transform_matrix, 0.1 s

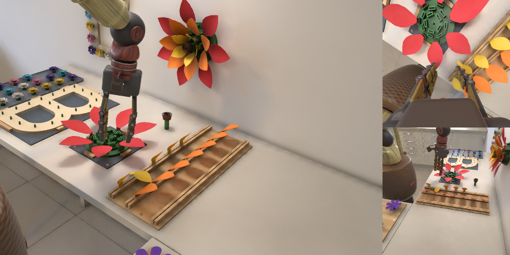R 485 1 119, -16 1 -99, 76 -64 -13, 53. Base. Camera 53 -737 647, 59 62 -51, 74 -66 6
matrix: 0.631 0.760 -0.157 0.485 0.770 -0.638 0.010 0.001 -0.093 -0.127 -0.988 0.119; gripper: 0.053
base: 0.000 0.000 0.000

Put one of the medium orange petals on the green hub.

matrix: 0.891 0.436 -0.129 0.480 0.446 -0.893 0.066 -0.032 -0.086 -0.117 -0.989 0.118
